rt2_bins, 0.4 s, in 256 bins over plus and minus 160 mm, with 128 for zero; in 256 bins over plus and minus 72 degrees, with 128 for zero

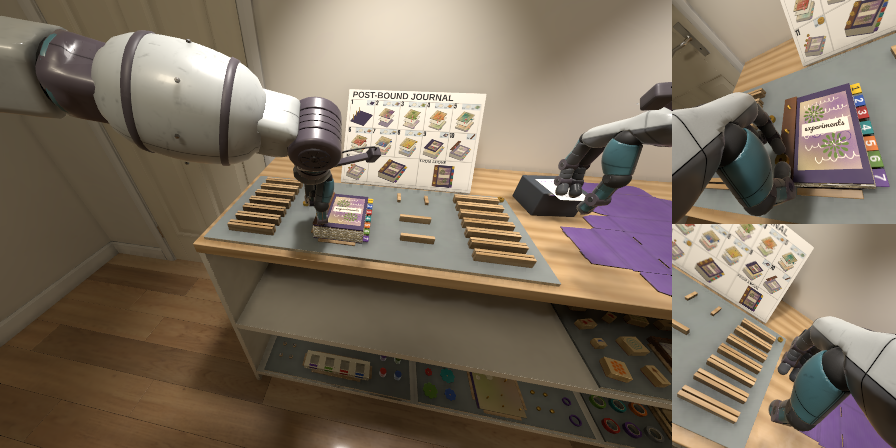R 741 -351 173, 0 0 -100, 100 0 0, 40, tips 22 28 153, 30 88 154, 6 88 154. L 741 147 60, -5 -1 -100, -90 -43 5, 3, tips 24 -40 133, 27 -74 135, 9 -54 82. Base. Camera 265 16 412, 78 15 -61, 18 -98 0

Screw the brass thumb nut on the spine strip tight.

0 128 128 128 128 128 128 169 128 128 128 128 128 128 128 128 128 130 127 128 129 128 61 255 128 128 128 128 129 128 128 126 127 128 128 128
